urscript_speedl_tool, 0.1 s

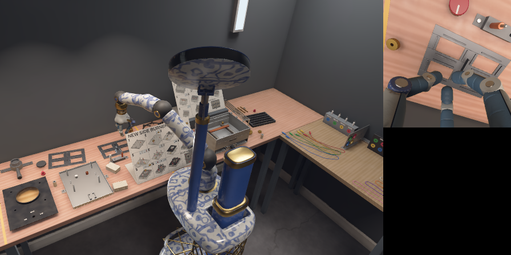R -339 1090 1479, 1 100 0, -90 1 -44, 16, tips 0 -17 146, 14 8 146, -14 8 146. Base. Camera 1202, 5 57 82, 100 -8 0

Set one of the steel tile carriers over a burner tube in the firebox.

speedl(in_tool([-0.005, 0.120, 0.019, 0.00, 0.00, -0.25]), a=5)
rq_move(224)
set_thumb([0.000, 0.000, 0.000])
set_index([0.000, 0.000, 0.000])
set_middle([0.000, 0.000, 0.000])
set_base([0.000, 0.000, 0.00])
